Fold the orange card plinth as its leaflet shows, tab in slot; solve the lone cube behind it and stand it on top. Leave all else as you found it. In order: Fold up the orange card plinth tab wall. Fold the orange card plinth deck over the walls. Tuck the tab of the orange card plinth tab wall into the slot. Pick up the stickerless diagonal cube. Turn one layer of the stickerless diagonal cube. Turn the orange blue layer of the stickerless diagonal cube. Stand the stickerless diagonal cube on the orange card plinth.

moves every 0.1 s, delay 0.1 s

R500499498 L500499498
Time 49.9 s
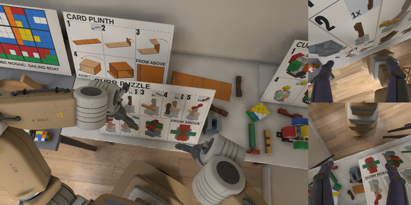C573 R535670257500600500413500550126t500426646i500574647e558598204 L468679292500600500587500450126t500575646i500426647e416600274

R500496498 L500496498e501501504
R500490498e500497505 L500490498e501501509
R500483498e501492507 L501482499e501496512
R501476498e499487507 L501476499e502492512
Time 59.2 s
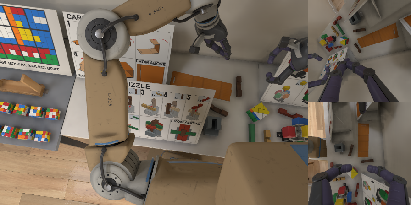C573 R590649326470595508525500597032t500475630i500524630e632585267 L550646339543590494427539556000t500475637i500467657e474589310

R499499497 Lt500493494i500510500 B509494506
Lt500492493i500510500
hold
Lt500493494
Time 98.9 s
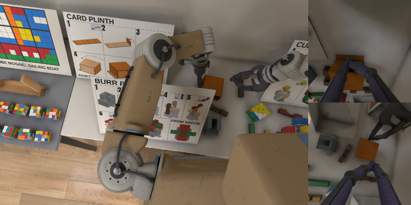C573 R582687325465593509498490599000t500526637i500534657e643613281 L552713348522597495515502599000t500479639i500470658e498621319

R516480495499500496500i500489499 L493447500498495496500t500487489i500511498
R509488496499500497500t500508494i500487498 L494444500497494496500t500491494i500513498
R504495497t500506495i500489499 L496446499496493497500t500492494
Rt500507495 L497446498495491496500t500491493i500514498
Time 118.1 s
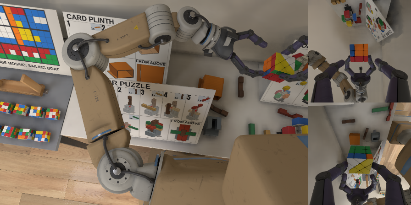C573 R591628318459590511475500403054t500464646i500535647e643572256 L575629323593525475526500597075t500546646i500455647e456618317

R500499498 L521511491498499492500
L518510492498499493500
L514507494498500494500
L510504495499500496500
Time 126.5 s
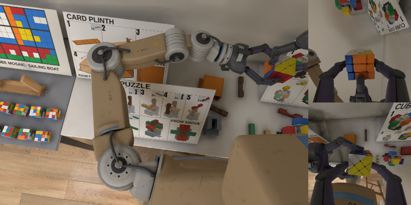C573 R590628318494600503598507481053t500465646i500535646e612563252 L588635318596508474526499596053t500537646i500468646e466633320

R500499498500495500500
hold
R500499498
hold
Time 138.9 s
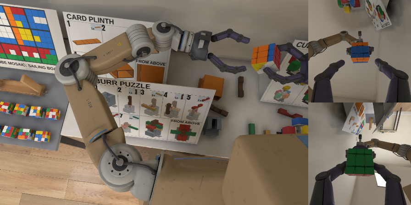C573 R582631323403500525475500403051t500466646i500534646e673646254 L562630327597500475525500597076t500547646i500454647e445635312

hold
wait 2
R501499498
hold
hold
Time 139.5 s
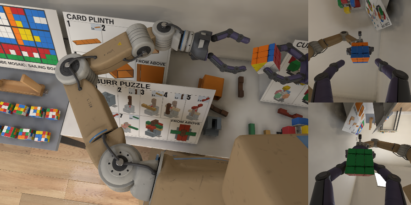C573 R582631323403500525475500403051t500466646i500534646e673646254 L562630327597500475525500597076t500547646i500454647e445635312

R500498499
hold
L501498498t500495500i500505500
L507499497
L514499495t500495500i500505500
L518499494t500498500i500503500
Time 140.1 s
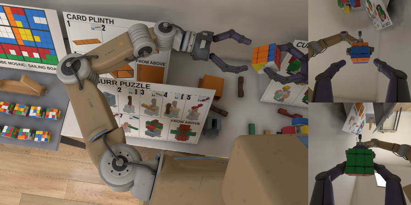C573 R582631323403500525475500403051t500466646i500534646e673646254 L564630327597500475525500597068t500542646i500458647e446635312

L519499493t500494499i500509499
L515499495t500498500i500503500
L510499496t500500501i500499500
L505499497t500502500
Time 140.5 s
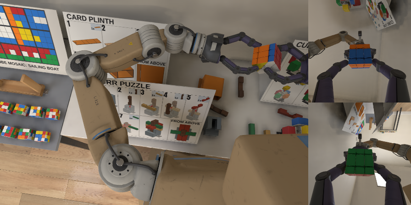C573 R582631323403500525475500403051t500466646i500534646e673646254 L571631325597500475525500597059t500539646i500463646e451635315

Lt500501500
hold
Lt500495500i500505500
hold
Lt500495500i500505500
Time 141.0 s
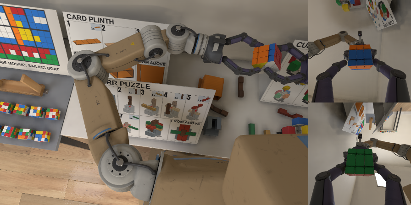C573 R582631323403500525475500403051t500466646i500534646e673646254 L572631325597500475525500597061t500539646i500462646e452636315

Lt500501500i500505500
Li500505500
Lt500496500i500503500
Lt500491499i500507499
Lt500488498i500512498
Li500512497
Lt500489498i500514497
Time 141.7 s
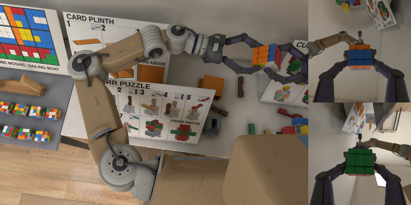C573 R582631323403500525475500403051t500466646i500534646e673646254 L572631325597500475525500597052t500536646i500467647e452636315

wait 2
L500499498507500498500
L500499498514500496500
L499498498523500494500
L499499499529500493500
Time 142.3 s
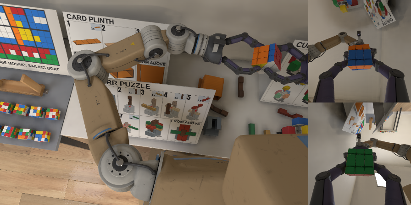C573 R582631323403500525475500403051t500466646i500534646e673646254 L572631325597500475525491596052t500536646i500467647e452635315

L499499499534500492500e500492501
L500498499536500491500
L500498498537500490500
L499499498538500490500
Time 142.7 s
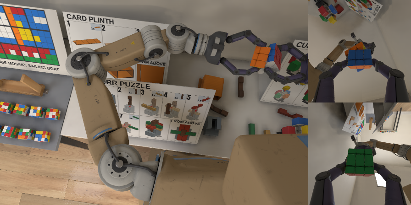C573 R582631323403500525475500403051t500466646i500534646e673646254 L572631325597500475521447582052t500536646i500467647e452633315

L499499498538500490500
L499498499538500490500
L500498499538500490500
L500498499538500490500e501492501
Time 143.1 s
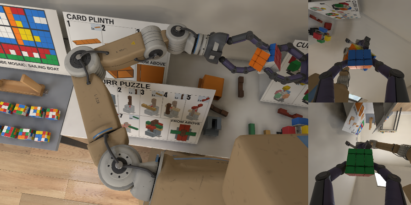C573 R582631323403500525475500403051t500466646i500534646e673646254 L572631325597500475511410543052t500535646i500467647e452631315

L500499498537500491500
L499498498538500490500
L499498498538500490500
L499498499538500490500
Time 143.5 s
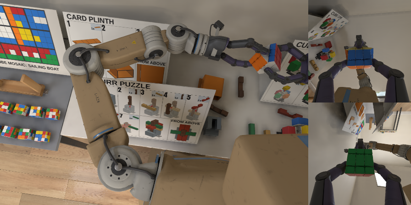C573 R582631323403500525475500403051t500466646i500534646e673646254 L572631325597500475498400491052t500535646i500466646e452628316

L500498499538500490500
L500498499538500490500
L500498498538500490500
L499499498537500490500e502493501
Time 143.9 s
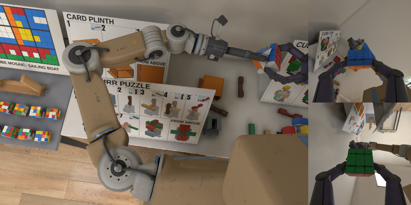C573 R582630323403500525475500403051t500466646i500534646e673646254 L572631325597500475485421441052t500534646i500466646e452626316

Re500499501 L499498498538500490500
L500498499537500491500
Rt500515497i500477494 L500498498534500491500
L500498498529501492500e506489503
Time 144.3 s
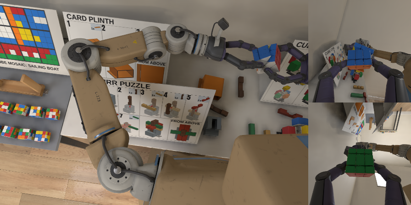C573 R582631323403500525475500403051t500466646i500534646e674646254 L572631325597500475477464409052t500534646i500466646e452623316

L500499498522501494500e510476502
L500498498516500496500e514468502
L499499498508500498500
hold
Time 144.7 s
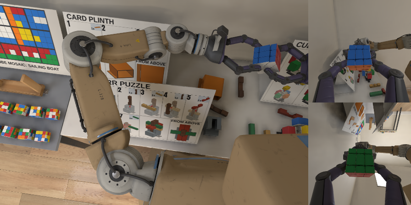C573 R582631323403500525475500403051t500467646i500534646e674646254 L572631325597500475475498403052t500534646i500466646e455614316

L499499499500500500500e503499501
Le504497501
hold
hold
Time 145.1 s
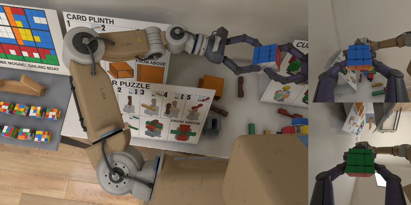C573 R582631323403500525475500403051t500467646i500534646e674646254 L572631325597500475475501403052t500534646i500466647e456612316

Lt500494499i500512498
Lt500498500i500504500
Lt500501500i500499500
Lt500503500i500497500
Lt500505500i500496500
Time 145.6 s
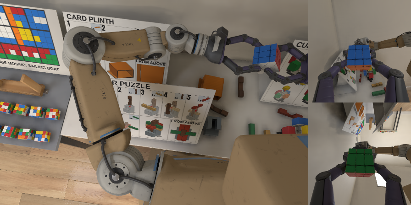C573 R582631323403500525475500403051t500467646i500534646e674646254 L572631325597500475475501403055t500535646i500464647e456611316

Lt500511500i500489500
hold
Li500494500
hold
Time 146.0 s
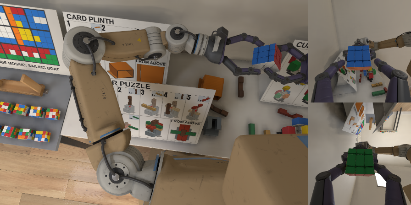C573 R582631323403500525475500403051t500466646i500534646e674646254 L572631325597500475475501403075t500546646i500454647e456611316

hold
L498499499
L489499501
R499500499 L478498504
R496509501499500496500 L465498507
R493520504497500490500 L456499510
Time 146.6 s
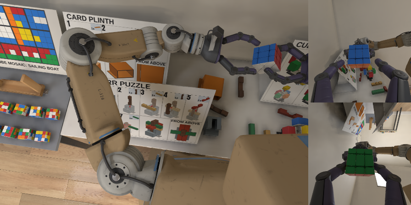C573 R582631323403500525475500403051t500466646i500534646e674646254 L568631326597500475475501403076t500547646i500454647e452612315

R489532508496500484500 L452499511
R487541510495500480500 L454499511
R487546511494500478500 L460498509
R487546510494500477500 L467498506
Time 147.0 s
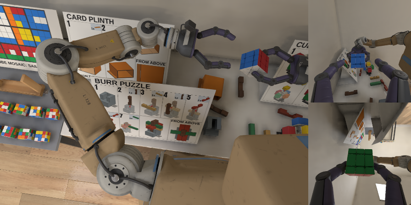C573 R578644326405520524475500403051t500466646i500534646e671642259 L550631331597500476476501403076t500547646i500454647e439614308

R487546510495500477500 L476498504
R487546511495500477500 L484499502
R487546511495501478500 L492499501
R487547511495501477500
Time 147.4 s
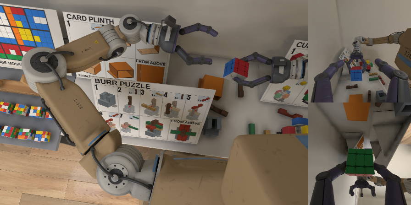C573 R573665331416550521476500403051t500466646i500534646e662635270 L539631333597500475475500403076t500547646i500454647e434615304

R488547509495500479500
R489546508496500482500
R494541504498501489500
R498535500499501495500
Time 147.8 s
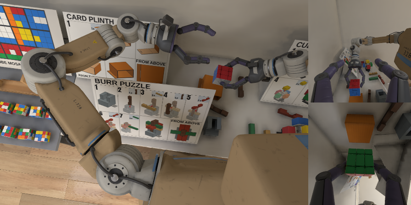C573 R568685336434573516476500403051t500466646i500534646e647632280 L538631334597500475475500403076t500547646i500454647e433615304

R501525498
R501517498
R500508499
R500502499
